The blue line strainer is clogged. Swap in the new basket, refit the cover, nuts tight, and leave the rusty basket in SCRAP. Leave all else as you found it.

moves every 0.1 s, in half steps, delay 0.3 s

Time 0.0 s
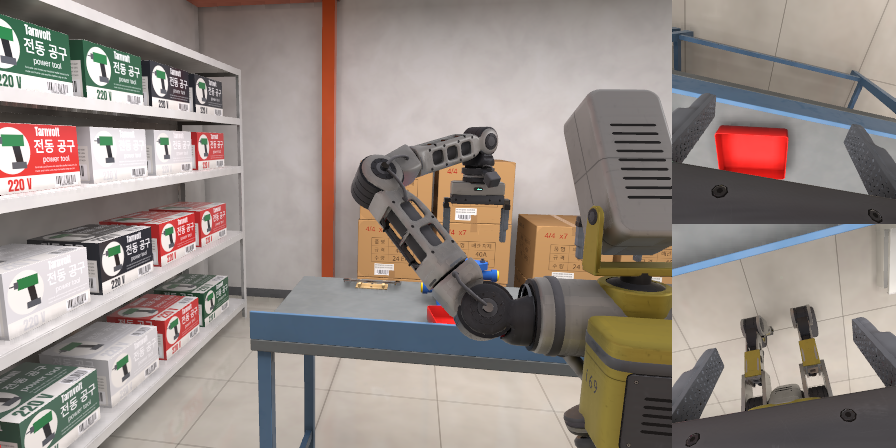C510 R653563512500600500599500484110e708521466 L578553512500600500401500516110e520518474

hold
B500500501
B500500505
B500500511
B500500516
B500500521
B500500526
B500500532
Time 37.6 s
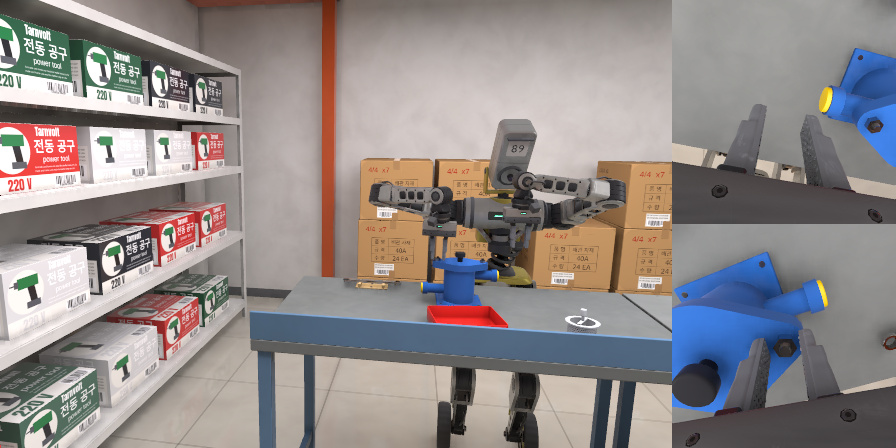C510 R588598647500600500407500537026e542549703 L651584635500600500401500515031e723539636

R500500500500608500500e503486505
R500500500500608500500
R500498500500608500500
R500500500500608500500
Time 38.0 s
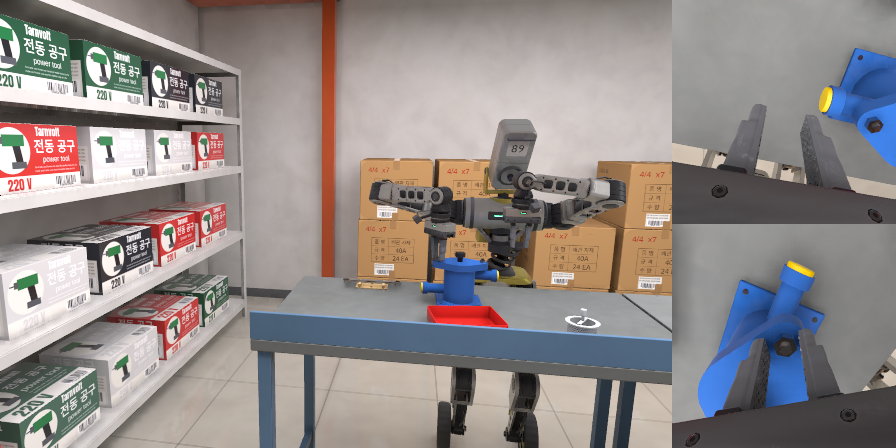C510 R588598647500600500464500593026e543547704 L651584635500600500401500515031e723539636

R500500500499606502500e503488503
R502500501499606502500
R500500500500608500500
R500500500498608499500e503488505
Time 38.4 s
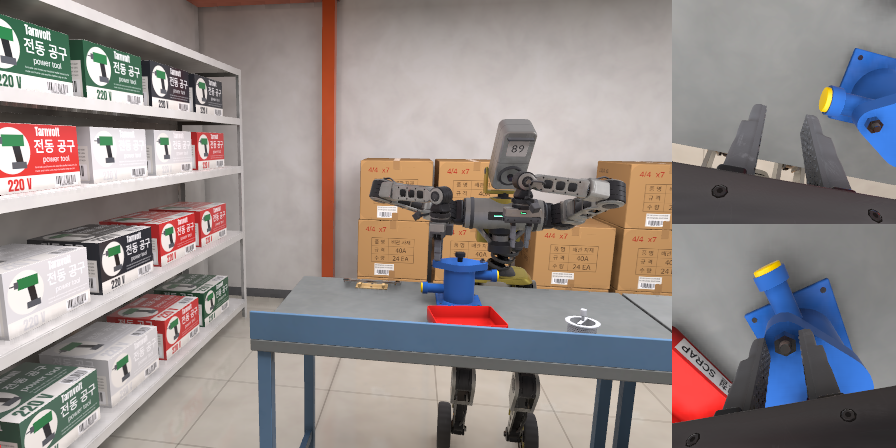C510 R588598647500600500545500589026e543545704 L651584635500600500401500515031e723539636

R500500500498608499500
R500500500500608500500
R500500500500608500500e506484502
R500500500500606500500
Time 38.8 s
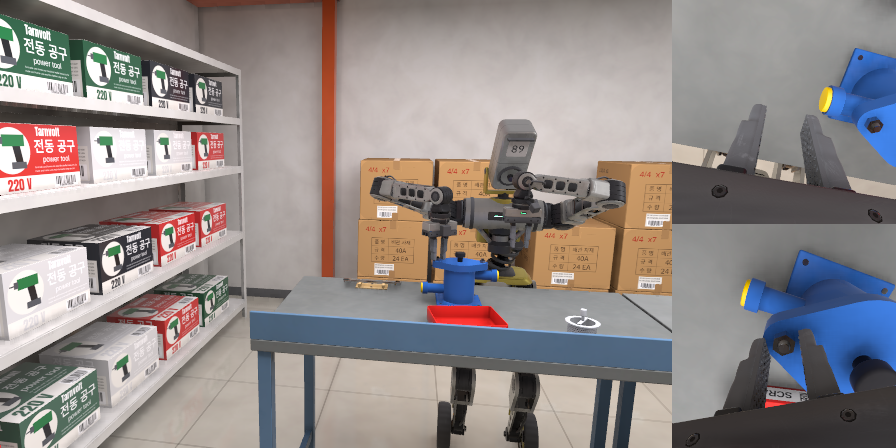C510 R588598647500600500596500528026e544542705 L651584635500600500401500515031e723539636

R500500500500606500500
R500500500500608500500
R500500500500608500500e505484504
R500500500500608500500
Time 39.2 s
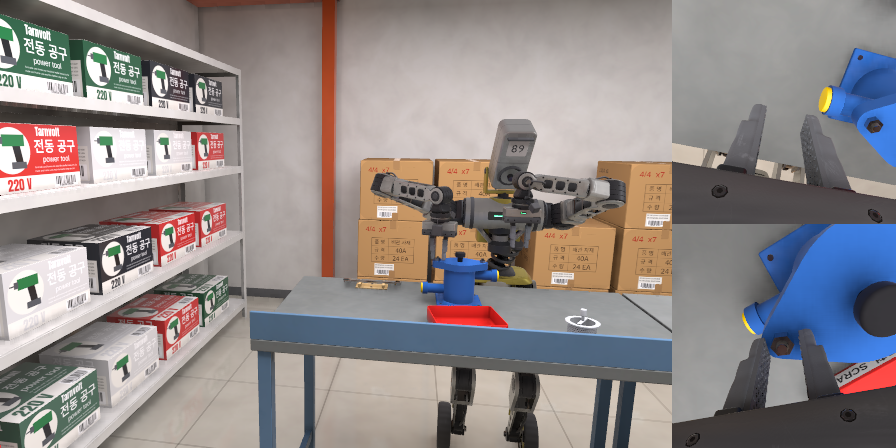C510 R588598647500600500586500449026e545539705 L651584635500600500401500515031e723539636

R500500500500606500500e500500500
R500500500500594500500
R499500502500576500500
R500500500500544500500
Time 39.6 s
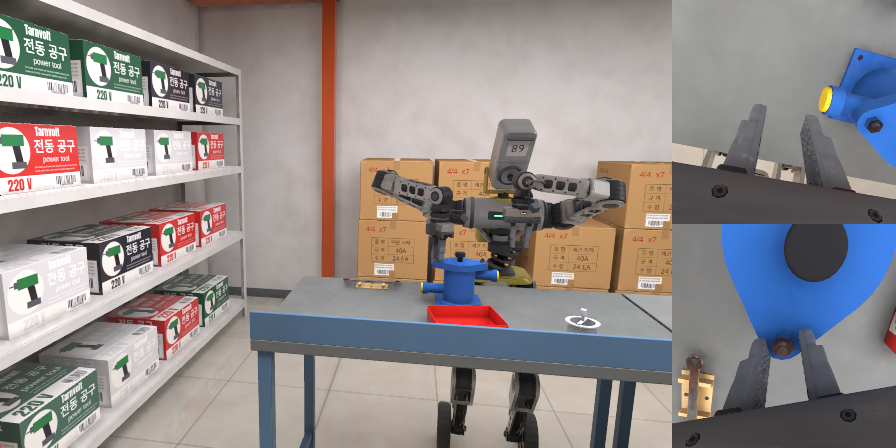C510 R588598647500600500521500402026e546537706 L651584635500600500401500515031e723539636

R500500500
R500500500500502500500
R500500500500500500474
hold
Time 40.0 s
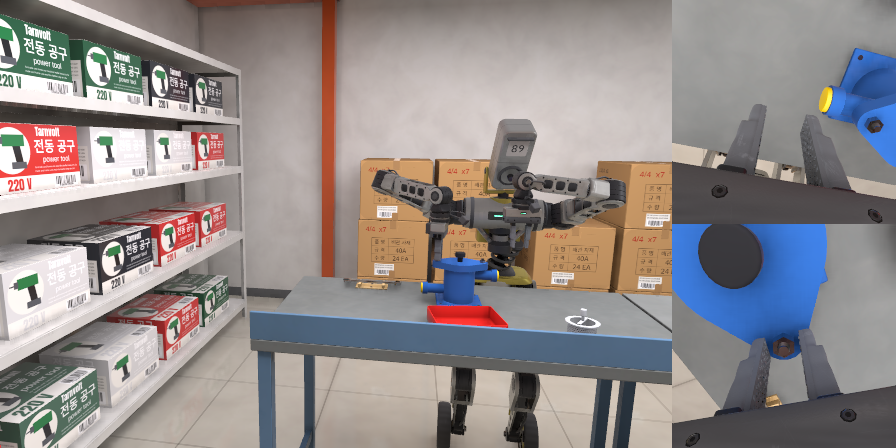C510 R588598648500600500467500405026e546537706 L651584635500600500401500515031e723539636

hold
hold
hold
hold
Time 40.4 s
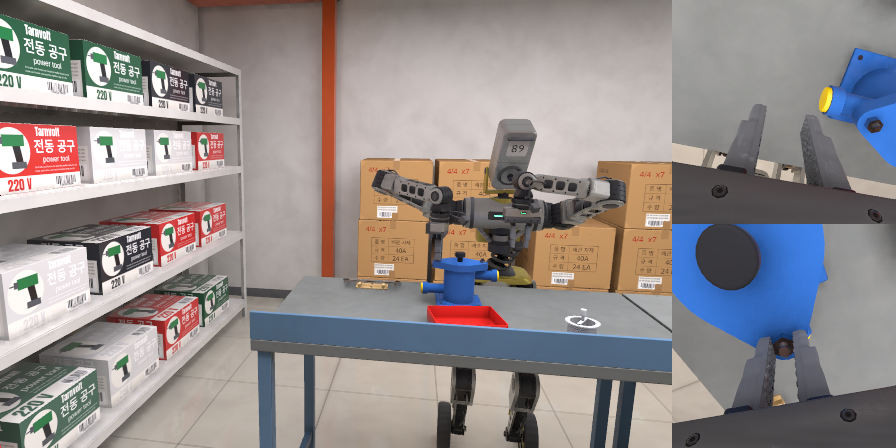C510 R588598648500600500465500406017e546537706 L651584635500600500401500515031e723539636

R500500500500454500500
R500500500500408500500
R501500498500394500500
R499500498500394500500e497510497
R499500498500394500500
R499500498500392500500
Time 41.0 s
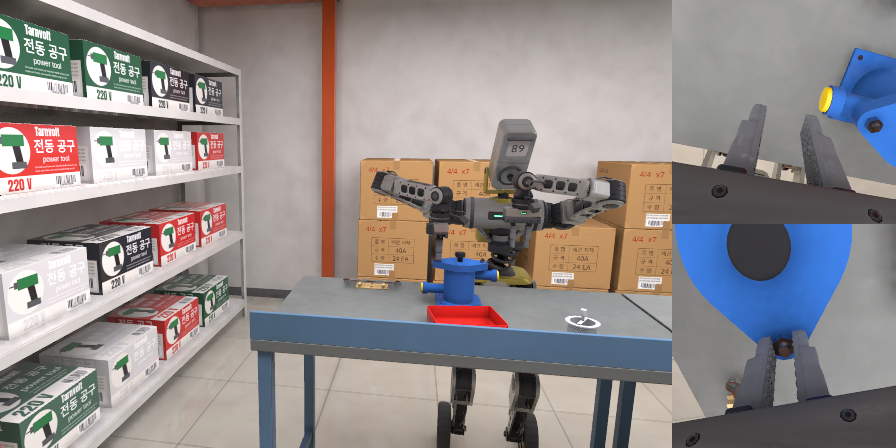C510 R588598648500600500499500400016e545539706 L651584635500600500401500515031e723539636

R499500498500392500500
R501500498500392500500e498506499
R501500498498392499500
R501500498498392499500
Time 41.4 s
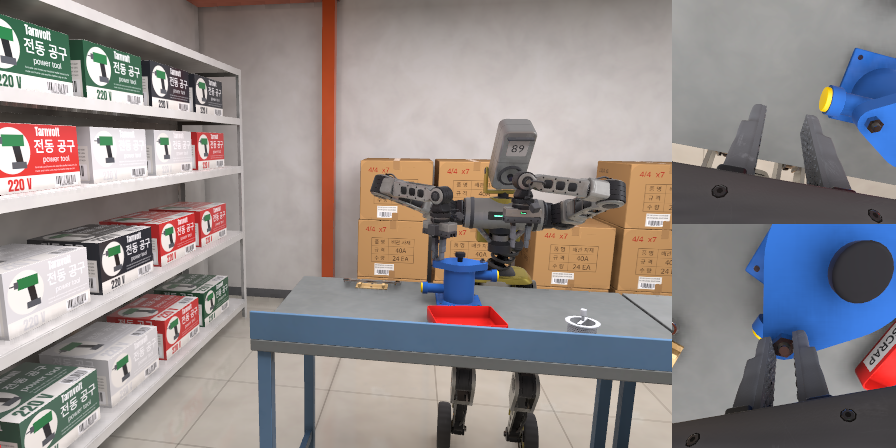C510 R588598648500600500572500431016e544541705 L651584635500600500401500515031e723539636

R501500498500394500500
R501500496500394500500e499506498
R501500496501392498500
R501500496501392498500
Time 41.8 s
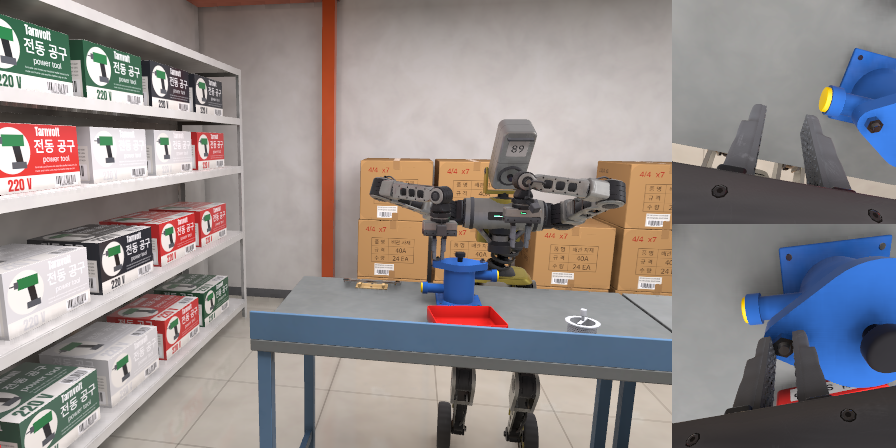C510 R588598648500600500600500506016e543544705 L651584635500600500401500515031e723539636

R501500498500392500500e498504499
R501500498498392499500
R501500498498392499500
R502500499500392500500
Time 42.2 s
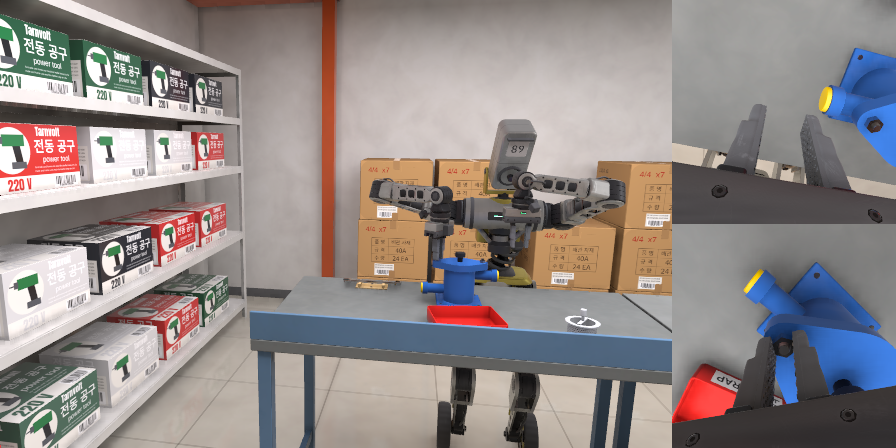C510 R588598648500600501564500577016e543546704 L651584635500600500401500515031e723539636

R502500499500392500500e499506498
R502500499501392498500
R502500499501394498500
R502500499500394500500
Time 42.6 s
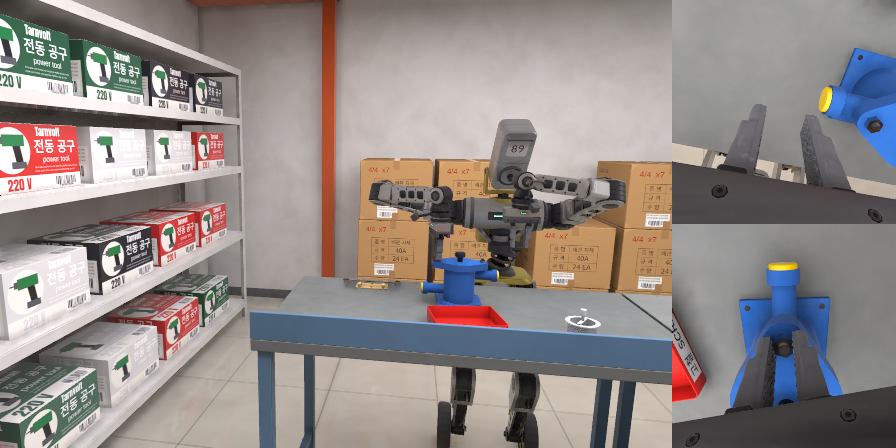C510 R588597648499600500486500599016e542548704 L651584635500600500401500515031e723539636

R502500499500392500500e501502498
R501500498500394500500
R501500498500406500500
R500500500500422500510
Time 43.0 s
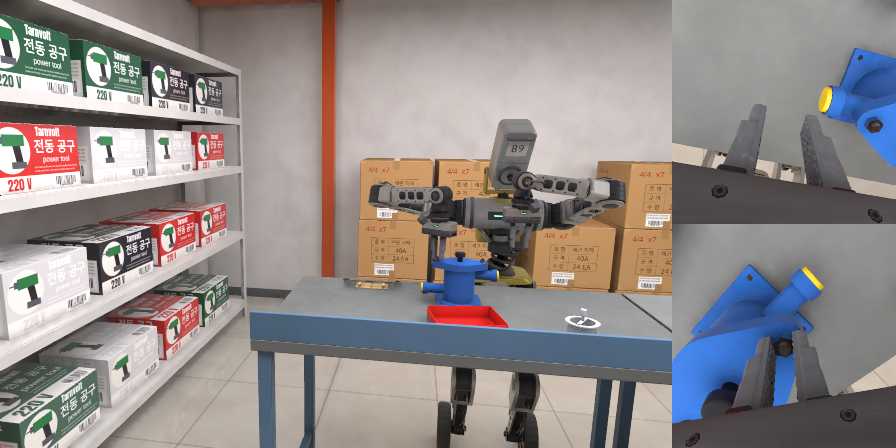C510 R588597648500600500418500558016e542550703 L651584635500600500401500515031e723539636

R500500500500454500500
hold
hold
R502500501500508500500
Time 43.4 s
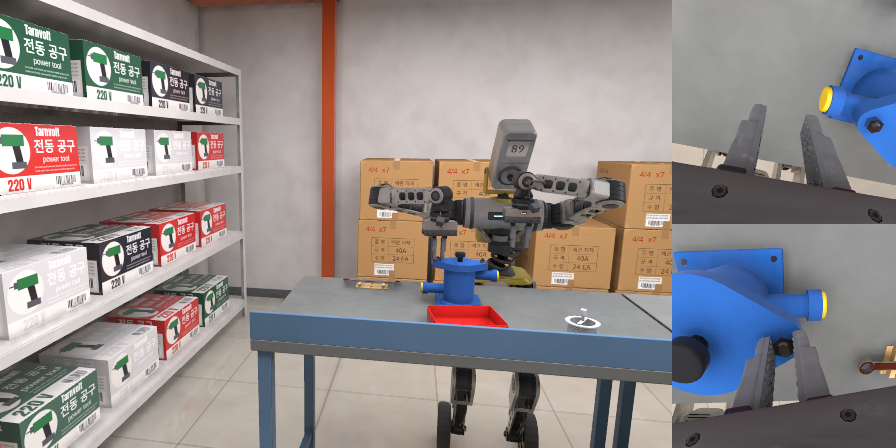C510 R588597648500600500401500490026e542551703 L651584635500600500401500515031e723539636

R500500500500546500500e502492501
R500500500500586500500
R500500500500604500500
R500500500500608500500e501490502
